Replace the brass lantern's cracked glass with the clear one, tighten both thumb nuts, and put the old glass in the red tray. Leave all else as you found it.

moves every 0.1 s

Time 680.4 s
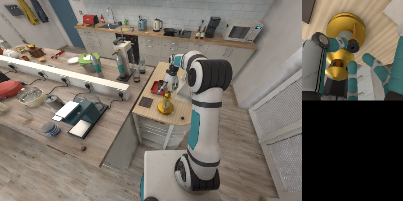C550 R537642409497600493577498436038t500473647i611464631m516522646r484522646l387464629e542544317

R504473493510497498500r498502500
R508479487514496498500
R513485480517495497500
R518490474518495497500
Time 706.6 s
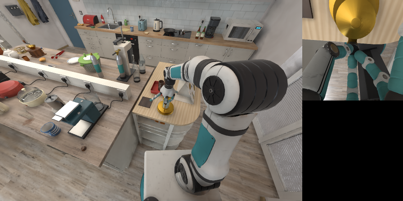C550 R527645380501600503539502408007t500489647i612464630m507509647r493509647l389464631e541531291

R501499500500461499500l497499497
R501500500499451499500l496498496
R501500499499449499500l496498496
R501499499500448499500l496499496
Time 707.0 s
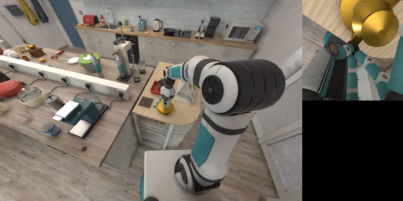C550 R527645381501600502588500452006t500489646i612464630m507509647r493509647l389464631e540531292

R501499498500448499500l497499497
R501499498500448499500
R501499499500448499500
R502499499499448499500
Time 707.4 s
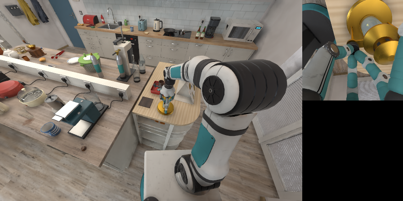C550 R527645380501600503596499529006t500489646i612464630m507509647r493509647l388464630e541531291

R502500499499448499500
R501500499500448499500
R501499499500448499500
R501499499500448499500
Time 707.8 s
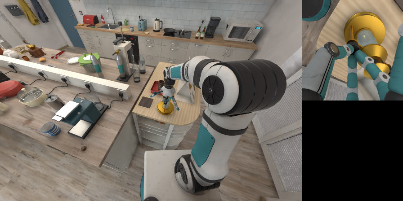C550 R527645380501600502546498589006t500489646i612464630m507508647r493509647l388464630e541531292

R501499499500448499500
R501499499500448498500
R501499499500449498500
R501499499499449499500
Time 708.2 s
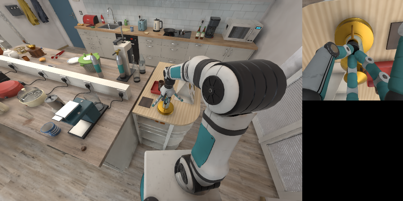C550 R527645380501600503470498595006t500489646i612464630m507508647r493508647l388464630e540531291

R501499499499448499500
R501500499500448499500
R501500498500448499500
R502499498500448499500
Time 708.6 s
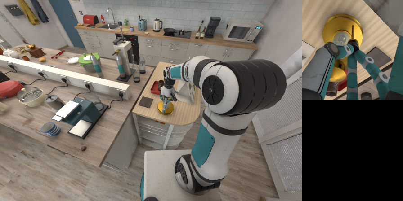C550 R527645380501600502411499545006t500489646i612464630m507508647r493509647l388464630e540531292

R502499499500448498500
R501499499500448498500
R500499499499448499500
R501499499499448499500
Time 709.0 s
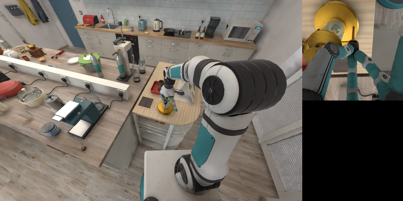C550 R527645380501600502405502468006t500489646i612464630m507508647r493509647l388464630e540531292

R502499499500448499500
R501499499500448499500
R501499499500448499500
R501499499500448499500
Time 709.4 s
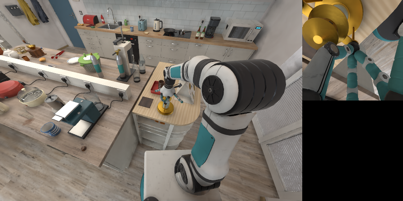C550 R527645381501600502457502410006t500489646i612464630m507508647r493509647l388464630e540531292

R501502498500459499500
R501508498500479499500
R501510499500504500500
R502509500500531501500
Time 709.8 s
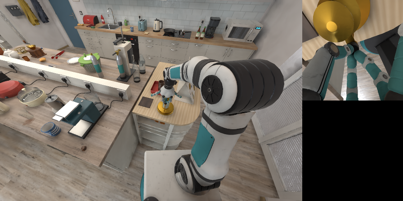C550 R527646381501600503488503401004t500489646i612464630m507507646r493507646l388464630e540531293

R502509500500547501500
R502509500501552501500m499502501r501502501
R502509500501554501500
R502509500500554502500t500499501m498503502
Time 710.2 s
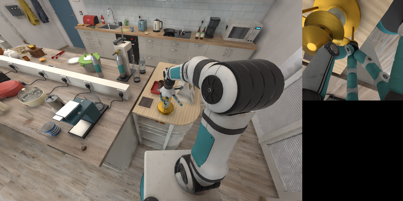C550 R527646381501600503424503435004t500490646i612464630m507507646r493507646l388464630e540531293

R502509500500553502500m498504502r501503502
R502509500500553501500
R502509500500554501500m498504502
R502509500500554501500m498505502
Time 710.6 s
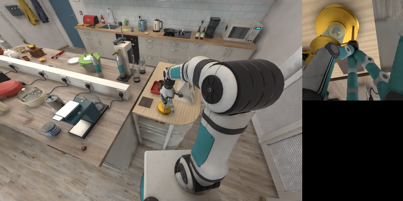C550 R527646381500600503400500508003t500490646i612464630m507507646r494508646l388464630e540531293

R502509499500553501500m497505502
R502509499500553501500t500498502r501503502
R502509499499553501500m497506502
R502509499499553501500t500497502
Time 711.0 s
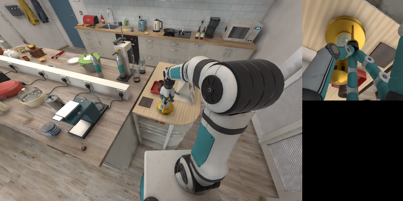C550 R527646381501600503435498576003t500491646i612464630m507507647r494508647l388464630e540531293

R502510499500554501500r501504501
R502510498500554501500m496506502r500504501
R501510498500553502500t500496502m496507502
R501510499500553502500t500495502m496507501r500503501
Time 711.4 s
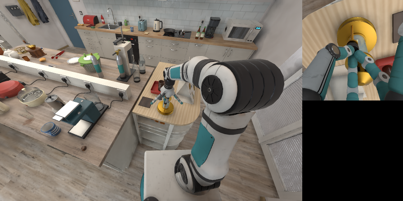C550 R527646381501600503509496600003t500491646i612464630m507508647r494508647l388463630e540531293

R502509499499554501500
R502509499499554501500t500494502
R501509498500553502500m498504501r500502501
R501509498500553502500t500494503m499502501
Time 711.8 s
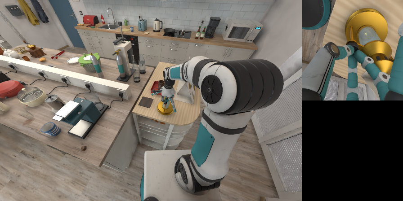C550 R527646381501600503577497563004t500490646i612464630m506507646r494509646l388463630e540531293

R501509499499554502500
R501509499499554502500m500503501
R501509499500553502500t500494503m500502500r499502501
R501509499500553502500
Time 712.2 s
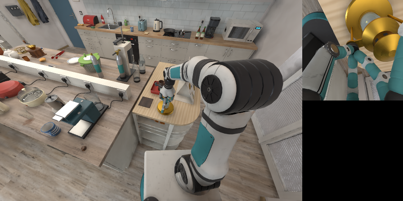C550 R527646381501600503599499489004t500490646i612464630m507507646r494509646l388463630e540532293

R501509499500554501500m500501500
R501509499500554501500m500501501r499502502
R501509499500553501500t500497502i501500499m500501500r499501501l499500499
R501508499500549501500t500499500l500501500
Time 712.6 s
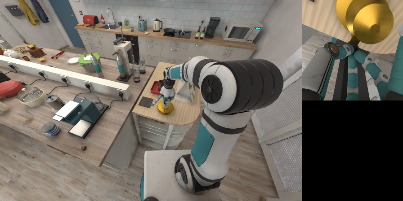C550 R527646381501600503562502421004t500490646i612464630m507507646r494508646l388464630e540532293

R501502499500531501500i499500500m499501500r499501500
R501497499500512500500t500500501
R501496499l499499499
R500496499t500501500m499501500
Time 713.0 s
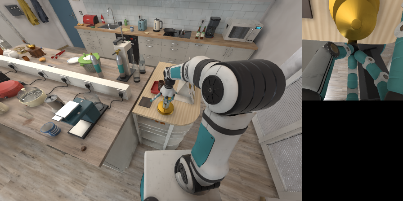C550 R527645380501600502538502408006t500490647i607465634m507508646r493509646l391465633e540531292

R501498499t500499500i506498495m499501501r500500501l496498496
Rt500499500m499500501r502498500
Rr502498500
Rr501499500
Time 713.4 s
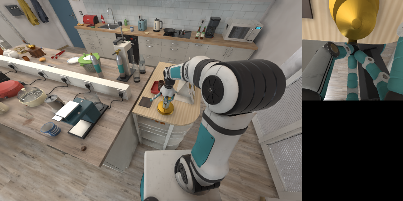C550 R527645380501600502538502408006t500489647i611464631m507509647r493509647l389464631e540531292

R501499499500488500500
R501499499500467500500
R501499499500453499500
R501499499500449499500
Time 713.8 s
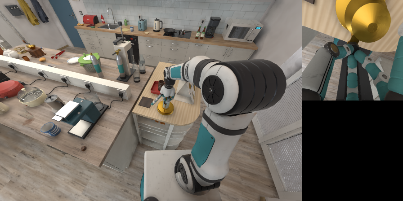C550 R527645381501600502573501431006t500489647i611464631m507508647r493509647l389464631e540531292

R501500499500448499500
R501500499500448499500
R501499499499448499500
R501499499499448499500
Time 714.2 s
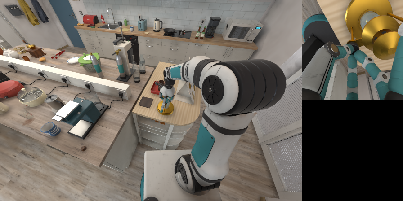C550 R527645381501600502600499504006t500489647i611464631m507508647r493509647l389464631e540531292

R502499499500448499500
R502499498500448499500
R501499498500449499500
R501500499500449499500
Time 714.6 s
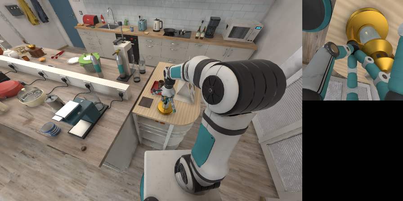C550 R527645380501600502568498573006t500489647i611464631m507508647r493509647l389464631e541531292

R501500499500448498500
R501499499499448498500
R501499499499448499500
R501499499500448499500
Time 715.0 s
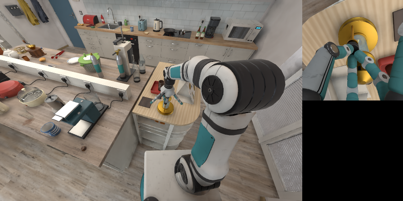C550 R527645381501600502495498600006t500489647i611464631m507508647r493509647l389464631e540531292

R501499499500448499500
R501499499500448499500r501500500
R501500499499448499500
R501499499499448498500
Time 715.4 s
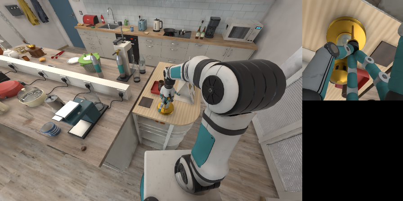C550 R527645380501600502425499566006t500489647i611464631m507508647r493509647l389464631e540531292

R501499499500448498500
R501499499500448499500
R502499498500448499500
R502499499500448499500
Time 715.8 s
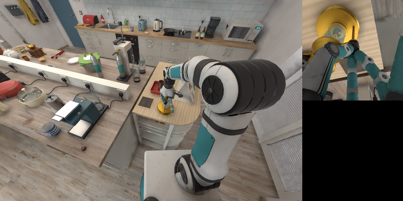C550 R527645380501600503400501493006t500489647i611464631m507508647r493509647l389464631e540531292

R501499499499448499500
R501499499499448499500
R501499499500448499500
R501499498500449499500
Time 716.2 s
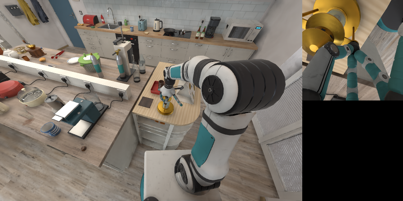C550 R527645381501600502435502424006t500489647i611464631m507508647r493509647l389464631e540531292

R501499498500449499500
R501501499500453499500
R501506499500472499500
R501510499500496500500
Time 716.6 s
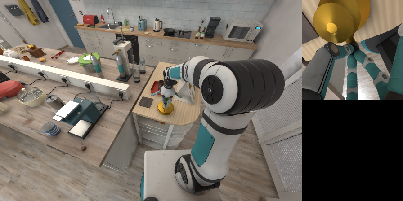C550 R527646381501600502492502400005t500489647i611464631m507508647r493508647l389464631e540531292

R502510499500523501500
R502510500501543501500m499502500
R502509500501552501500r501502500
R502509500500554501500m498503501r501502501
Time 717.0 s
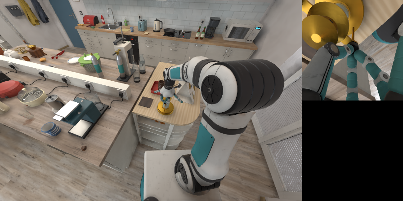C550 R527646381501600503444503417004t500490646i611464631m508506646r494507646l389464631e540531293

R502509500500554501500m498504501r501503501
R502509500500553501500t500500501m497504502
R502509499500553502500
R502509499500553502500t500499501m497504502
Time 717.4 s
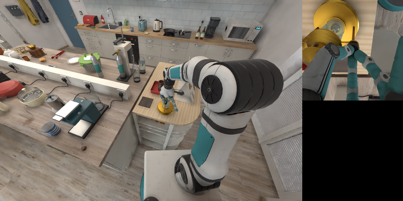C550 R527646381501600503402501482004t500491646i611464631m507507646r494508646l389464631e540531293

R502509499500553501500m497504502
R501509499500554501500t500498501r501502501
R501509499500554501500m497505501
R502509499500553502500t500498501m497505502r501501501
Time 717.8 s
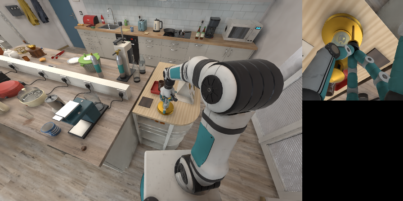C550 R527646381501600503419499558004t500491646i611464631m507507646r493508647l389464631e540531293

R502509499500553502500t500497501
R501509499500553501500m496506502
R501509499499553501500
R502509499499554502500t500497502
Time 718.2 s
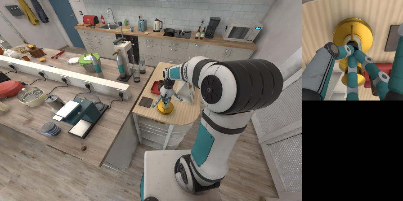C550 R527646381501600503483497599003t500490646i611464631m506507646r494507646l389464631e540532293

R502509498500554502500m497507502r500503501
R502509498500553501500t500496502m498506501r499502500
R502509498499553501500m500503500
R502509499499554502500m501502501r499501501
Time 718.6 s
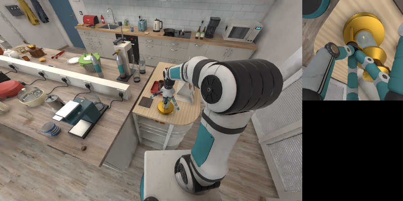C550 R527646381501600503559497581003t500491645i611464631m506508646r494508646l389464631e540532293

R502509499500554502500t500495503m501501501r499501501
R502508498500553501500
R501509499500553502500t500494504m499506502
R501509499500554502500r498501502
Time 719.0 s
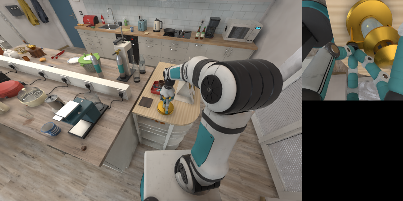C550 R527646381501600503599499515003t500491645i611464631m507506646r494509646l389464631e540532293

R501509499500554502500t500493504m499503501r499501502
R501509499500553501500t500492504
R501509499500553501500
R501509499500554502500t500492504
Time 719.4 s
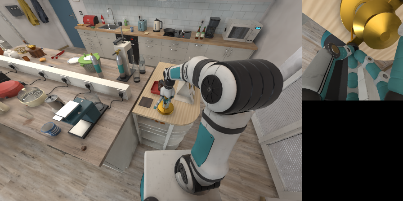C550 R527646381501600503580501440003t500491646i611464631m508506646r495508646l389464631e540532293

R501509499500553502500
R500504499500537501500t500491504r498502503
R500498499499516500500m498504501
R500496500m498503501r498502502
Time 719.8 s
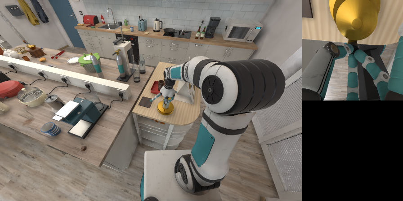C550 R527646380500600502539502408008t500486649i611464631m508508647r494508647l389464631e540531292

Rt500499500r500501500
R501498499501501500500t500505498m499500500r501499499
R502499498t500506497r501500499
Rt500505498r501499499
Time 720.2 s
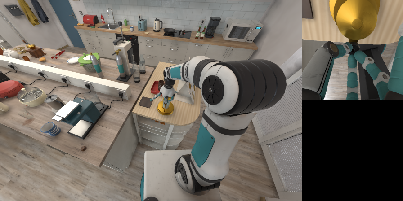C550 R527645380501600503538502407008t500487648i611464631m507509647r493509648l389464631e540531292

hold
hold
R501499499499478499500
R501499499499456499500
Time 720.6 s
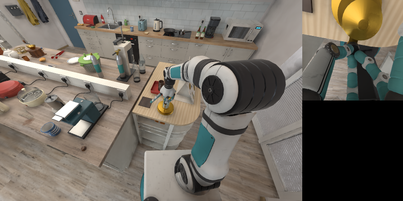C550 R527645380501600502558501418007t500489647i611464631m507509647r492509648l389464631e540531292

R501499499500449499500
R501499499500448499500
R501499499500448499500
R501500499499448499500
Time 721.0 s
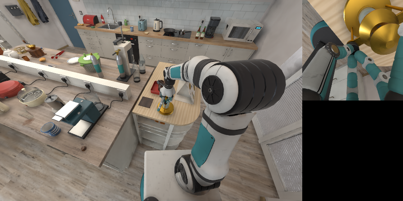C550 R527645381501600502599500483007t500489647i611464631m507509647r492509648l389464631e540531292

R501500499499448499500
R501499499500448499500
R502499499500449499500
R502499498500449499500
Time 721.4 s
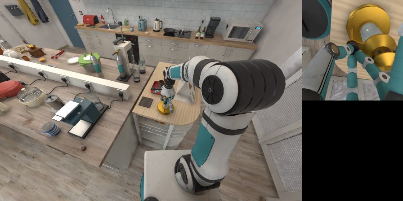C550 R527645381501600502581498558006t500489647i611464631m506508647r492509648l389464631e540531292

R501499499500448499500
R501500499499448499500
R501500499499448498500
R501499499500448499500
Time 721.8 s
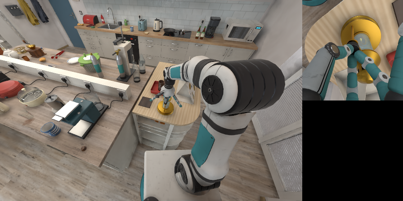C550 R527645380501600502515498599006t500489647i611464631m507509647r492509648l389464631e540531292

R501499499500448499500
R501499499500448499500
R501499499500448499500
R501499499500449499500
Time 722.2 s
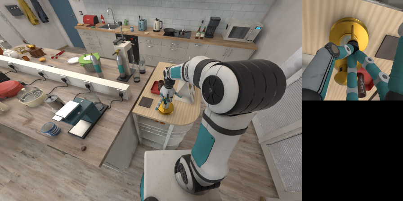C550 R527645381501600503440498580006t500489647i611464631m507509647r493508647l389464631e540531292

R501499499499449498500
R501499499499448498500
R501500499500448499500
R502500499500448499500
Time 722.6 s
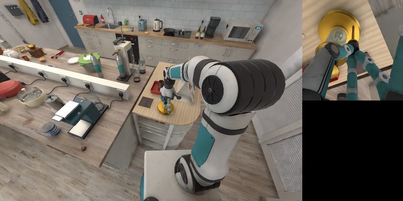C550 R527645381501600503401500514006t500489647i611464631m507509647r493508647l389464631e540531292

R502499499500448499500
R501499499500448499500
R501499498500450499500
R501504498500466499500
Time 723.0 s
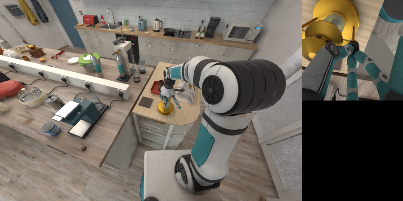C550 R527645380500600503418502443006t500489647i611464631m507509647r493508647l389464631e541531292

R501510499500488499500
R501510499500515500500
R502510499500539501500r501501500
R502510499500551501500
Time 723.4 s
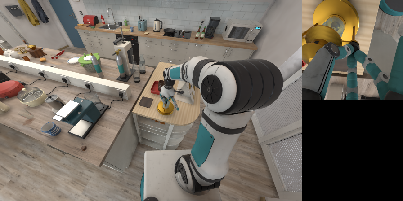C550 R527646381501600503404502472005t500489647i611464631m507508646r493508646l389464631e540532293

R502510499499553502500r501502500
R502510498500553502500
R501510498500553501500r501501500
R501510498500553501500m498501500
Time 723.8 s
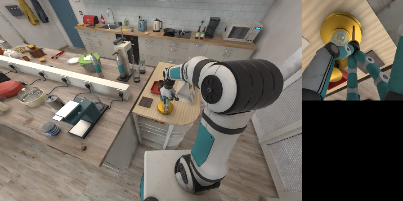C550 R527646381501600503412500548005t500490646i611464631m507508646r493509647l389464631e540532293

R501510499500553502500r501500500
R501510499500553502500
R500509499500554502500m498501501
R500509499500554502500
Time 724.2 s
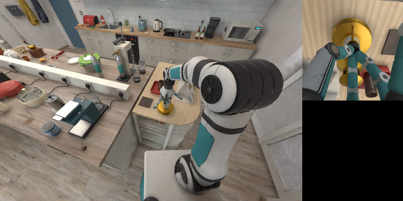C550 R527646381501600503473497596003t500491646i611464631m506509646r494507646l389464631e540532293

R501509499500553502500
R501509500500553502500t500498501m498501501
R501509499500553501500
R501509499499553501500
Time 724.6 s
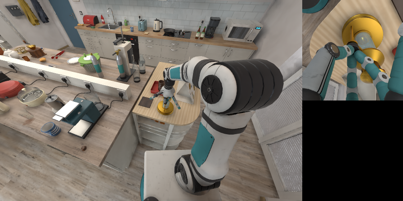C550 R527646381501600503549497587004t500491646i611464631m506508647r493507646l389464631e540532293

R501509499499553502500
R501509499500554502500t500497502
R501509498500554501500
R501509498500553502500t500496502m498506501
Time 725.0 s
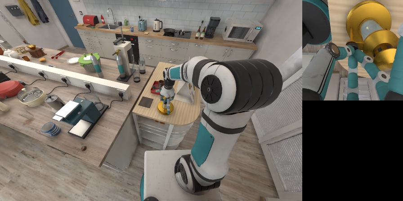C550 R527646381501600503597498526002t500491646i611464631m507505646r494509646l389464631e540532293

R501509498500553502500
R501509498499554502500t500495502m498507501
R500509499499554502500t500495503m497507502r498500502
R500509499500553501500t500495503m497508502
